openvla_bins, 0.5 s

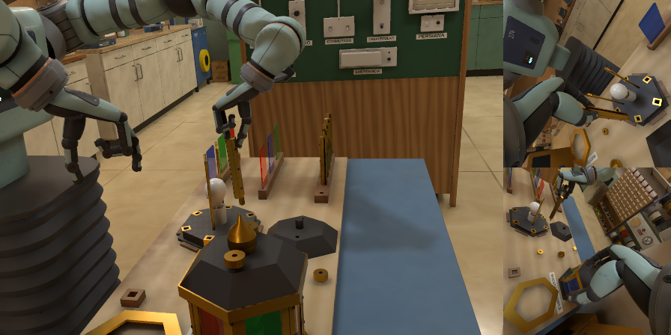R -182 3 609, 8 93 35, 91 -21 35, 40, tips 13 3 104, 13 75 105, 5 37 62. L -36 -48 905, 3 99 16, 97 1 -23, 0, tips 13 -28 104, 14 -45 106, 5 -38 53. Base. Camera 491, -8 -93 -35

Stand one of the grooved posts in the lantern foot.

128 128 128 128 128 128 128 128 128 128 128 128 128 128 128 128 130 161 138 129 122 126 1 128 128 128 128 128 128 128 128 128 128 128 128
